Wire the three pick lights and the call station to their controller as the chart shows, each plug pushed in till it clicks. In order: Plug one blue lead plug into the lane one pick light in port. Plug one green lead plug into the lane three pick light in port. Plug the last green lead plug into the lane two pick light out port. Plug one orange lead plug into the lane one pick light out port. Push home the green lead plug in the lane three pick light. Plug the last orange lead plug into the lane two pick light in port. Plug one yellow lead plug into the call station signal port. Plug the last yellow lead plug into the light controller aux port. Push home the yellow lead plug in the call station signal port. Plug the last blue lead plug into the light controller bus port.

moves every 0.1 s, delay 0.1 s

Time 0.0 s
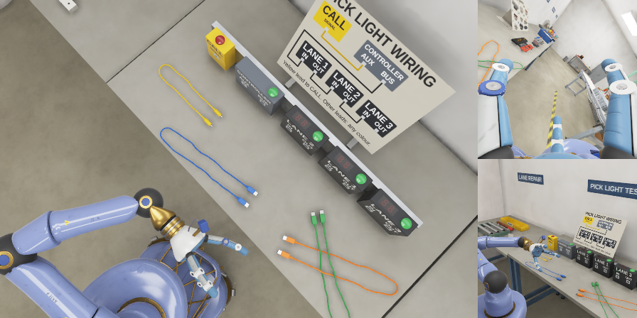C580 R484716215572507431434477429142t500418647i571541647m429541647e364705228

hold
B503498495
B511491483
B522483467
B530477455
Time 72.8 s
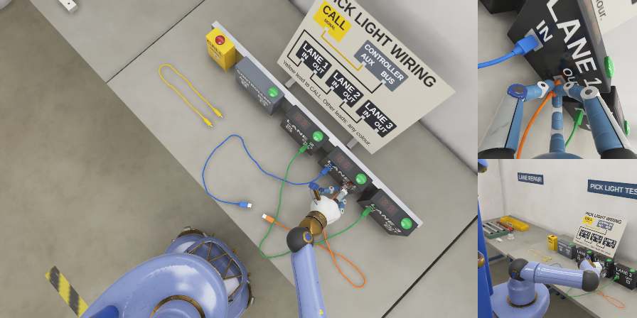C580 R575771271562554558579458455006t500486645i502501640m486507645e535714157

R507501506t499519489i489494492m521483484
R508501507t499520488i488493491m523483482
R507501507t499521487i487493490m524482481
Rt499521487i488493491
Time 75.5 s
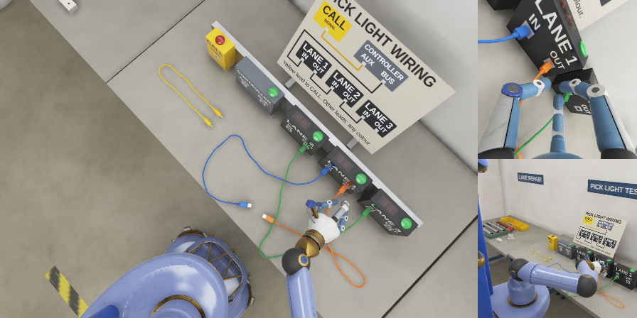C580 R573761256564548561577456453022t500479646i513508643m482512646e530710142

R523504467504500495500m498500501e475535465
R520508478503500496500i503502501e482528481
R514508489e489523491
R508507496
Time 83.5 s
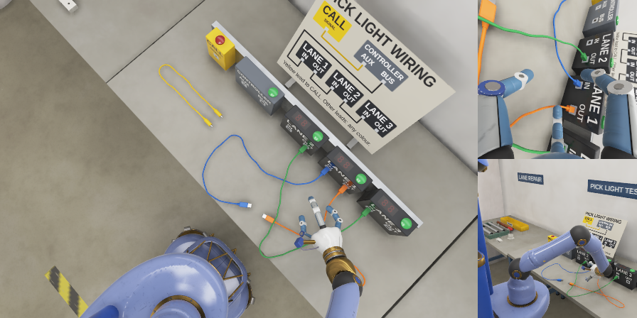C580 R551766255478560577561447559084t500450647i543525647m457525647e524665177

R478487479492468501500e488494546
R482481478491472502500e486494540
R486479480491478502500e486495532
R490479484492482502500e488496526
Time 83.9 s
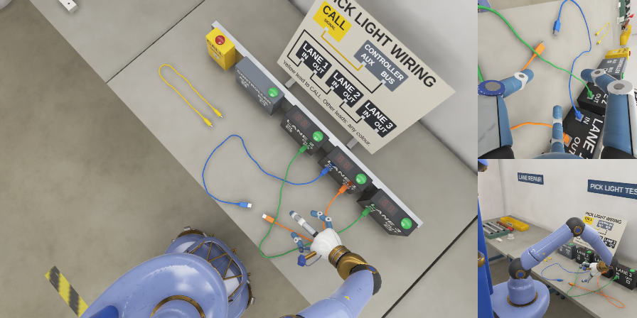C580 R541761246448567553528455585084t500450647i543525647m457525647e519662195

R493483489494487502500e491498519
R496488493496491502500e495500512
R498494497e498501506
R499499499
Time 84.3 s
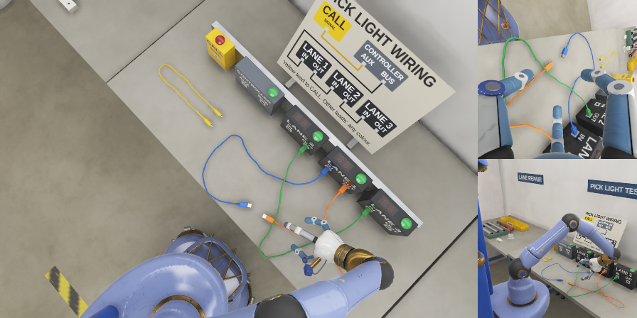C580 R538754240438570536512463592084t500450647i543525647m457525647e514660204

hold
hold
hold
R495503503499500499500
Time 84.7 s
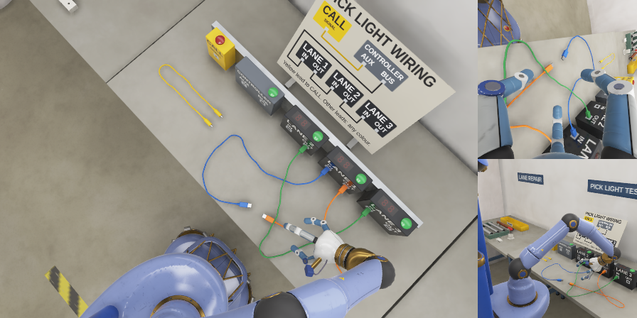C580 R537753240437570534510464593084t500450647i543525647m457525647e514661204

R489507506499500498500
R481513510498500497500
R476518513498500496500
R471522515497500495500
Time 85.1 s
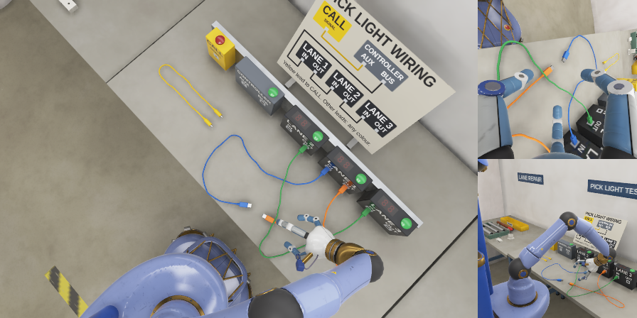C580 R531758243439572532509466593084t500450647i543525647m457525647e512659206

R469524516497501494500
R469527516497501494500
R472529515498500496500
R479528511498500498500
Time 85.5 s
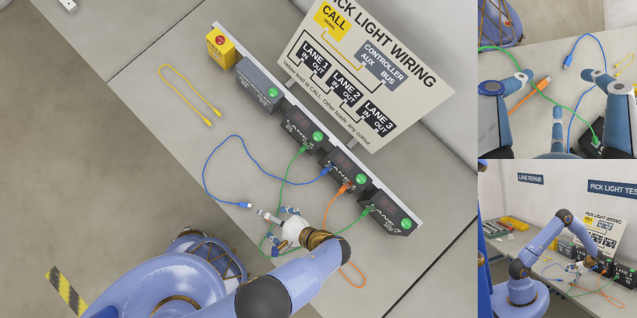C580 R518769249445578530507468595084t500450647i543525647m457525647e506657212

R486524507
R493516503
R498510501
R502504499e505503497
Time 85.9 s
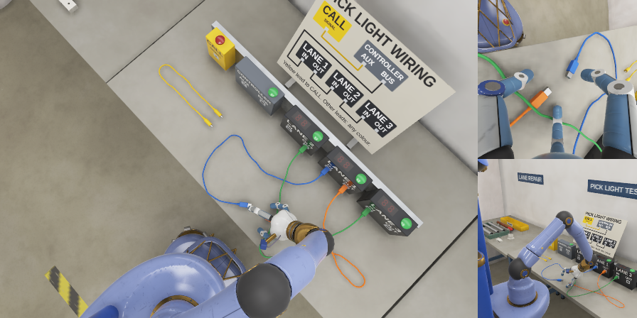C580 R513778252445579529507470595084t500450647i543525647m457525647e506661216

R504502498
R508501495m498500500
R512501493m498499500
R515501491m497499500
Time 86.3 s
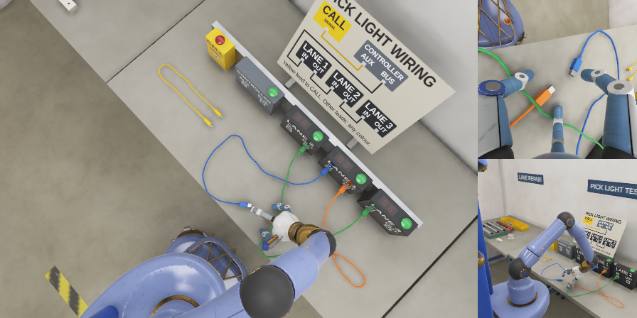C580 R516779251446579529507470595083t500451646i543525647m459526647e508662216

R517500490
R518500490m496498500
R518501490
R516501491
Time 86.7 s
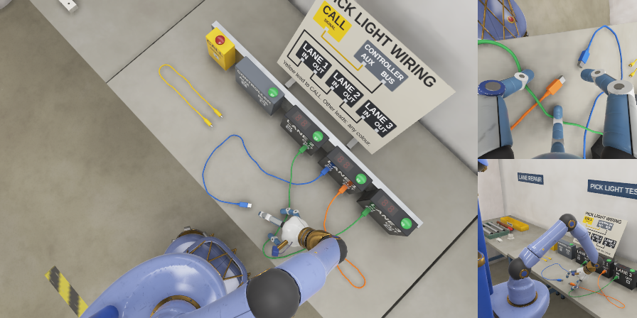C580 R523779247446579529507470595083t500450646i543525647m458526647e511664214

R514501492m496498500
R510501494
R506500496m495498500
R503496498
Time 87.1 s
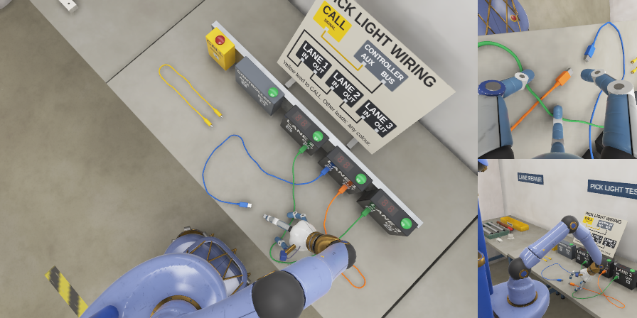C580 R528779244446579529507469595083t500451646i543525647m458525647e513666213

R500491500t500502500i497499500m500497500
R501487500502500502500t500509500i493496500m509496500
R503485498503500505500t500512500i489494500m511496500
R506488497504500507500t500512500i490494500m511495500
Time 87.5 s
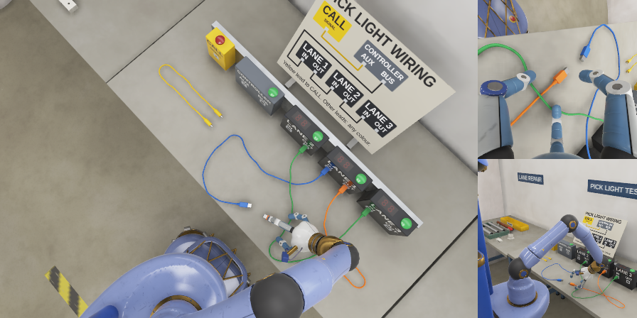C580 R528775244444577530507468594074t500456647i539522647m460522647e513664212

R507492496504500508500t500512500i490494500m511495500
R508495496504500508500t500512500i490494500m511494500
R508498495504500507500t500512500i489494500m511494500
R505499497t500505500i494497500m506496500
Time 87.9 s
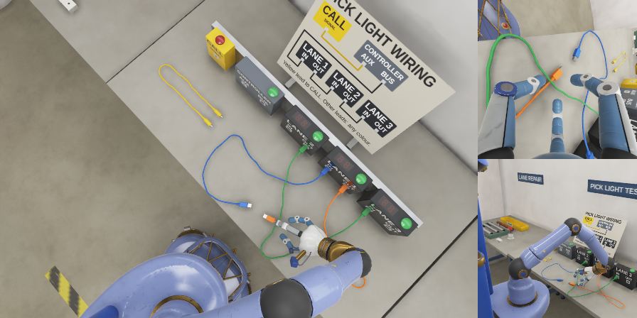C580 R531771242436569534511464593044t500472647i527515647m473515647e517668209

R502500499t500504500i495498500m505497500
Rt500505499i494497498m506497498
Rt500514494i484491492m516491492
Rt500502499i498498499m503498499
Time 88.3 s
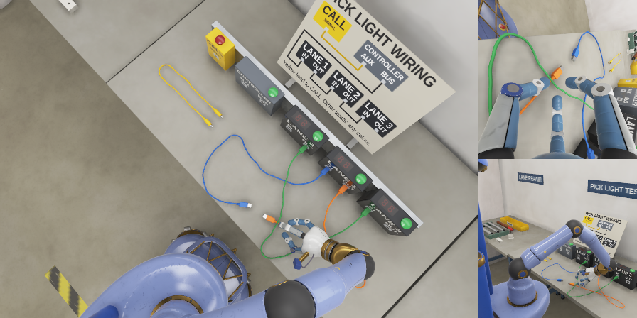C580 R532771242435567535512463592027t500479646i519511646m481511646e519670208

Rt500495502i504502503m496502503
Ri507504504m493504504
hold
R499500501t500501500i500500501m500500501
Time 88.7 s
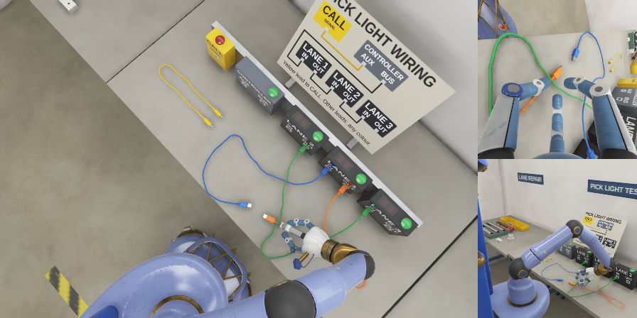C580 R532771242435567535512463592026t500478646i518510646m482510646e519670208

R495500503498500497500t500504499i496498499m504498499
R491501506496499493500t500502500i499499500m501499500
R486502509494498489500
R482504511493498486500e474475512
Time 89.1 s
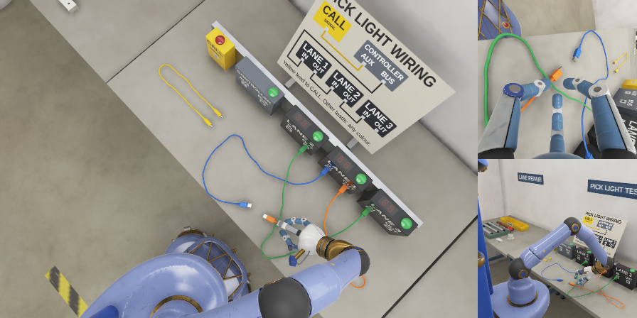C580 R529772244439572532508466594023t500480646i517510646m483510646e516667209

R479507512492498485500e472476513
R479510512493498486500
R483514510495499492500
R488517507498500497500
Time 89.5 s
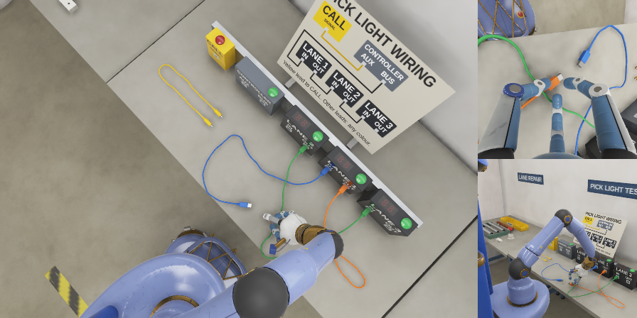C580 R521776248454586523500474597024t500480647i518510646m483510647e505658215

R494513504
R497508501
R498504500
R500502500t500503500i498499500m502499500
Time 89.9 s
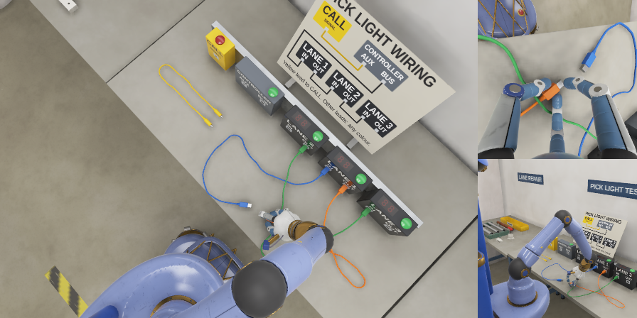C580 R519781250455587522500475597024t500480647i518510646m483510647e505660218

R501501500t500504500i496498500m504498500
R501501500t500504500i496498500m504498500
R501501499t500501500i496498500m504498500
Rt500505498i494497497m507496497
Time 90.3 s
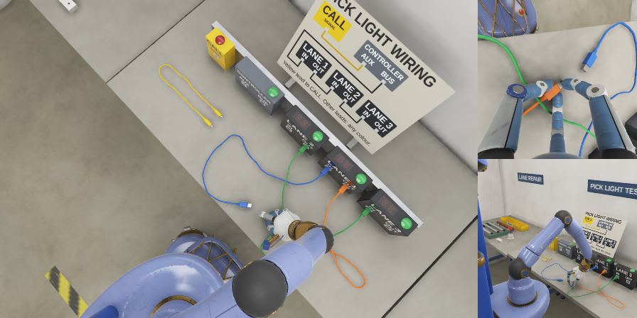C580 R519782250455587522500475597017t500484646i514508647m485509647e505660218

Rt500510495i488493493m513491492
Rt500514493i484491490m518488489
Rt500509496i493496496m511491493
hold
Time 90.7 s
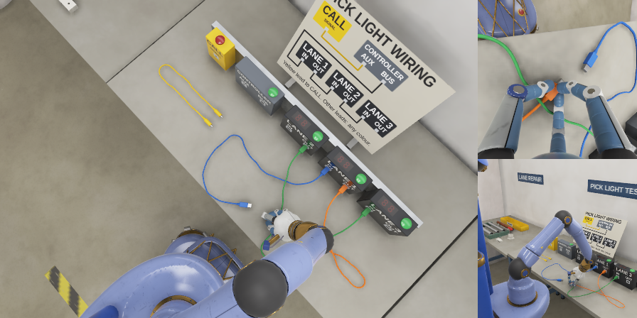C580 R519782250455587522500475597009t500486645i507504642m489510646e505660218

R500500501
R499498503
R497495506
R496494511500505500500
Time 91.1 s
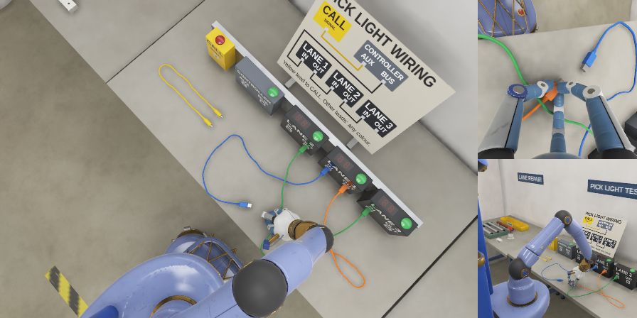C580 R519781250455587522500475597009t500485646i507504643m489510646e505660218

R495495518500510500500
R495497524500515500500
R494498528500518500500
R491499528500519500500t500510496m511490493
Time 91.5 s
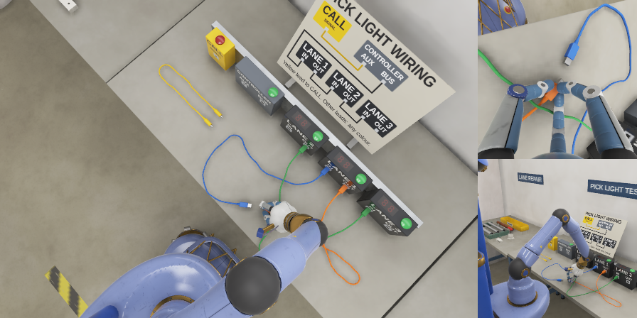C580 R517780259459587529516476596009t500485646i507504643m489510646e502658220

R488499527501519500500t500511495i493496496m513489492
R485499526501519499500t500513494i491495495m514488491
R482500525500519499500i490494494m515488490
R479500524500519500500e488492500
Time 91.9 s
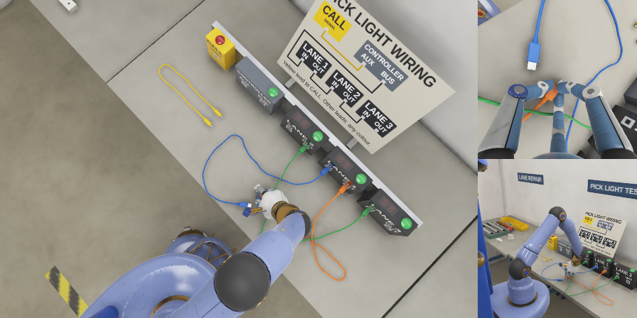C580 R511779271469587539542475587008t500486646i506504643m489510646e497656222

R478500523500517500500e490493500
R477500524500511500500i492495495m514488491
R478500526
R482503524t500508497i497498498m509491495
